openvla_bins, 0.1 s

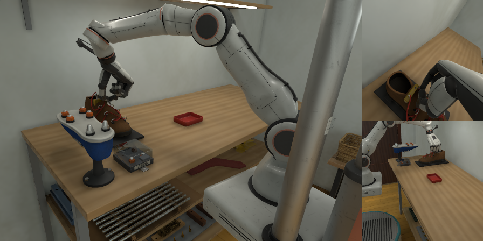R -304 -78 1039, -30 91 28, 53 -9 84, 0, tips 25 54 154, 27 76 157, 9 64 91, -14 60 82, -31 59 74. Base. Camera 445, 4 -93 -37

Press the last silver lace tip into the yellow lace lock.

128 128 128 128 128 128 0 128 128 128 128 128 128 128 128 128 128 128 128 128 128 128 128 128 128
